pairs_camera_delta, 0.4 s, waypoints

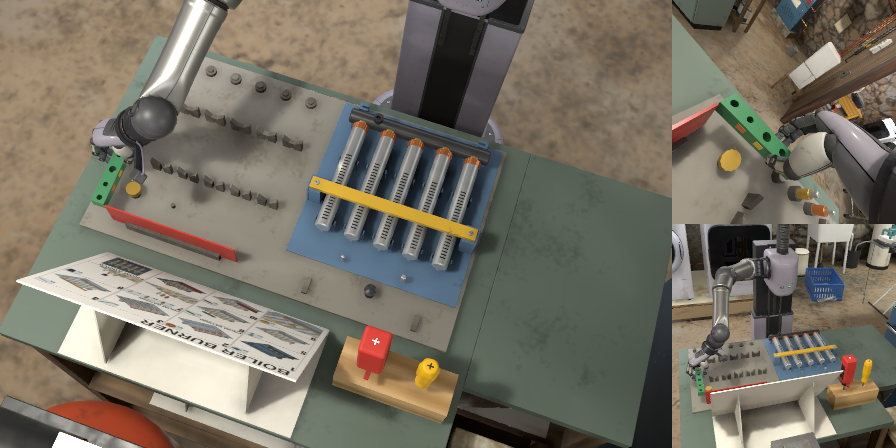R -384 -116 1407, -3 39 92, -95 -29 9, 18, tips 13 24 104, 20 55 105, 5 55 105, -9 34 49. Base. Camera 1344, 3 -39 -92

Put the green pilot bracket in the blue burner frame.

position x=+110 y=-1 z=-25 rotation rx=+0.5 ry=-7.8 rz=-18.5 grip=-15 thumb thumb_x=+2 thumb_y=+22 thumb_z=-9 index index_x=-2 index_y=-12 index_z=-4 middle middle_x=+0 middle_y=-11 middle_z=-4 ring ring_x=+0 ring_y=+2 ring_z=-3
